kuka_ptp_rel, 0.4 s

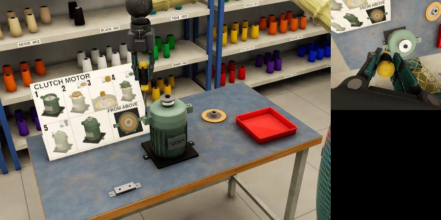R joints 117 16 69 82 118 82 111, 801 64 355, 0 0 -100, -79 -62 0, 31. Torso joints 624. Base. Camera -16 837 882, 59 -63 -52, -74 -67 -3

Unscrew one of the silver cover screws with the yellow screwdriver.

PTP_REL {A1 -3.73, A2 0.62, A3 5.62, A4 -0.82, A5 -4.24, A6 3.80, A7 -44.13}
GRIP(0.0)
SET_torso({t1 -1.4})
